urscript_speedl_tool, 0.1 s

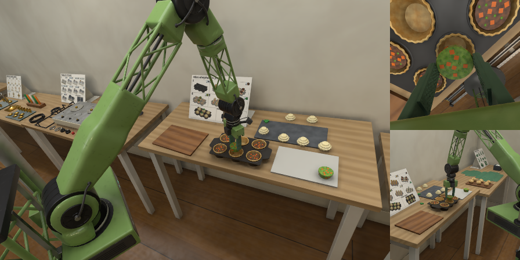R 74 737 843, 0 100 0, 42 0 -91, 55. Base. Camera 822, -11 58 81, 98 18 0

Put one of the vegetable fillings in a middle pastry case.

speedl(in_tool([-0.003, -0.001, 0.048, 0.00, 0.00, 0.00]), a=5)
rq_move(138)
set_base([0.000, 0.000, 0.00])
